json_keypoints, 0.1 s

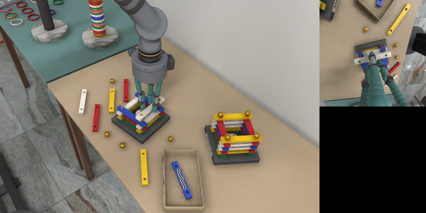R 635 -108 110, 1 0 -100, -75 -66 -1, 27. Camera 256 -592 760, 45 51 -73, 78 -63 4
{"arm": {"points": [634.6, -108.7, 229.6, 653.0, -92.9, 109.8, 617.5, -123.9, 109.5]}}

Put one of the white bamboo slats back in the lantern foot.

{"arm": {"points": [634.5, -108.6, 224.0, 649.4, -96.0, 104.1, 621.0, -120.8, 103.9]}}
